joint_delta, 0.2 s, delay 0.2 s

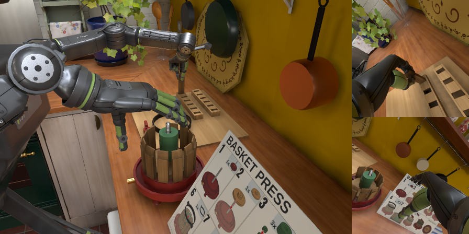R joints 119 76 -89 117 -93 61 -153, 478 -279 1223, 31 11 -94, 89 32 33, 96, tips 15 -12 123, 21 106 124, 4 106 125, -13 107 122, -28 104 102. L joints 99 37 -108 50 69 -103 116, 579 462 1027, -2 3 -100, 28 -96 -4, 7, tips 15 -36 124, 23 -59 125, 5 -58 125, -10 -40 61, -21 -40 55. Torso joints 450. Base. Camera 512 -701 1502, 3 86 -51, 100 -4 -1

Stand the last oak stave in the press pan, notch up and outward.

R500501500500500500500500 L538504511533493461496493t502480492i499509497m500509496r500499496l500499497 B500500500
